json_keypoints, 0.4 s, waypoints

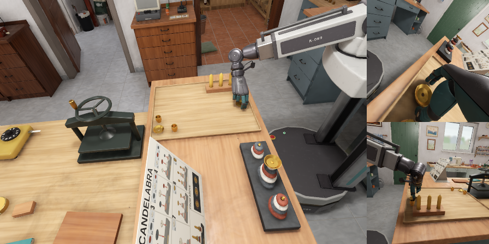R 500 83 825, 0 0 -100, -26 97 0, 64, tips 15 8 122, 24 86 122, 7 87 122, -9 32 78, -18 32 70. Base. Camera 612 905 1532, 17 -67 -72, -98 -15 -9
{"arm": {"points": [499.5, 82.5, 945.4, 510.3, 42.5, 825.2, 488.8, 123.7, 825.6], "thumb": [15.3, 7.5, 121.9], "index": [23.9, 85.9, 122.4], "middle": [6.6, 87.0, 122.5], "ring": [-8.5, 31.5, 78.4], "little": [-18.1, 31.9, 70.3]}, "base": [0.0, 0.0, 0.000]}

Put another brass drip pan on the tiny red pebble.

{"arm": {"points": [499.6, 82.4, 937.9, 510.5, 42.0, 817.8, 488.9, 123.5, 818.0], "thumb": [14.4, 7.1, 122.6], "index": [23.9, 86.6, 123.3], "middle": [6.6, 85.2, 122.5], "ring": [-8.6, 30.9, 77.3], "little": [-18.3, 32.5, 70.1]}, "base": [0.0, 0.1, 0.000]}
